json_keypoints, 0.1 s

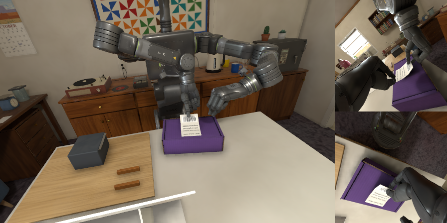R 420 1 106, 77 -14 -62, -57 28 -77, 0, tips 15 39 124, 17 50 125, 6 45 63, -10 43 56, -22 42 51. L 496 71 149, -3 -44 -90, 4 90 -44, 0, tips 14 -39 124, 18 -50 125, 7 -43 72, -10 -40 64, -22 -39 58. Base. Camera 976 -146 458, -87 9 -49, 16 98 -10
{"right": {"points": [327.1, 18.1, 180.8, 425.2, -1.7, 113.8, 413.8, 3.9, 98.4], "thumb": [15.1, 39.4, 123.8], "index": [16.8, 49.7, 125.1], "middle": [6.5, 44.8, 62.7], "ring": [-9.8, 42.9, 55.7], "little": [-22.1, 41.8, 51.1]}, "left": {"points": [499.7, 123.5, 257.0, 496.5, 80.0, 144.8, 495.6, 62.1, 153.5], "thumb": [14.2, -38.7, 124.4], "index": [18.1, -50.0, 125.2], "middle": [6.6, -43.1, 72.0], "ring": [-9.5, -40.2, 64.3], "little": [-21.6, -39.1, 58.3]}, "base": [0.0, 0.0, 0.000]}

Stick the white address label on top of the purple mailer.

{"right": {"points": [327.2, 18.1, 180.9, 425.4, -1.7, 114.0, 413.9, 3.8, 98.6], "thumb": [18.1, 50.2, 119.9], "index": [17.9, 40.3, 122.0], "middle": [6.5, 44.9, 62.7], "ring": [-10.0, 42.4, 56.2], "little": [-21.6, 41.4, 51.5]}, "left": {"points": [501.4, 75.8, 242.7, 495.4, 27.6, 132.6, 493.6, 10.1, 142.1], "thumb": [14.8, -42.6, 123.9], "index": [17.8, -51.2, 125.2], "middle": [6.6, -43.1, 71.7], "ring": [-9.6, -40.2, 64.1], "little": [-21.4, -39.1, 58.2]}}
